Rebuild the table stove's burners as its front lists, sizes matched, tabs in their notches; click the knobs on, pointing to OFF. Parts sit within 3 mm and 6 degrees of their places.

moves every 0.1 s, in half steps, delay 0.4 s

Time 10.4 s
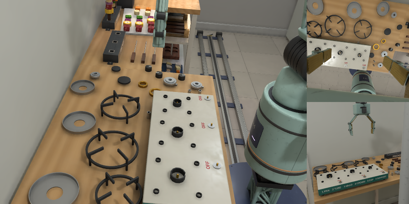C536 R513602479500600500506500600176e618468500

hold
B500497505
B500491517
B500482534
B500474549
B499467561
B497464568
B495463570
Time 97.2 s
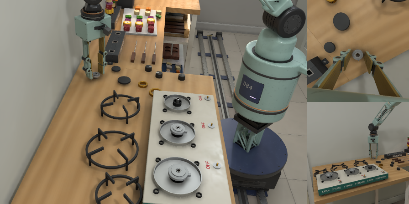C536 R451677544500600500432500427048e540520569

R500500500500500500493
R500500500500500500504
hold
hold
hold
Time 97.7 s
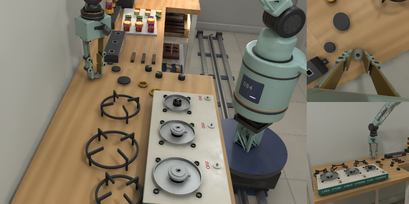C536 R451677544500600500432500427039e540520569

hold
R500484500
R500466498
R506440496500506500500
R514426491500516500500
R531416477500540498500
R546420466500562498500
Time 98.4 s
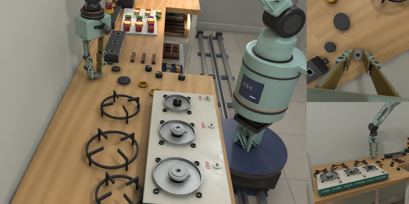C536 R450675544500600500432500427039e540519569

R560438455502572498500
R570454449502572498500
R575472443500572498500
R577482446498570496500
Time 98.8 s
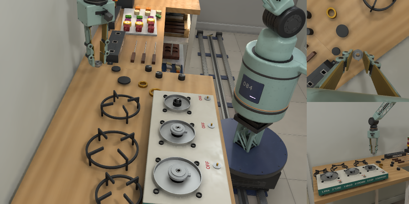C536 R455660541499600499418499443039e548511569

R579492444498570496500
R577498444498570496500
R577500444498570498500
R577502444498570498500
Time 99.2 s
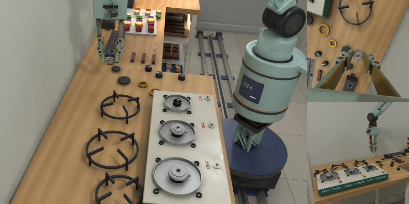C536 R470651530498600501400498493039e561501565

R579500444498568496500
R579500444498568496500
R577500444498570496500
R577500446498570498500
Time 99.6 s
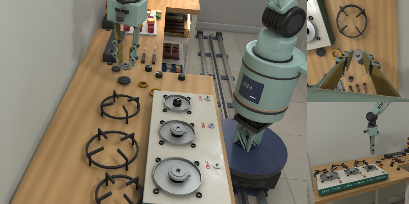C536 R486650518499600500410498544039e571496560

R575502445498568498500
R575500445498566498500
R575502447498566496500
R573504447498566496500
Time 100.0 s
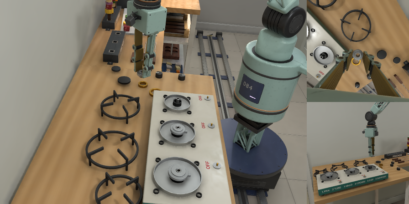C536 R503650506499600501444499583039e581492555

R573506447498566498500
R568508449498558498500
R558510457498544498500
R541514470498526496500
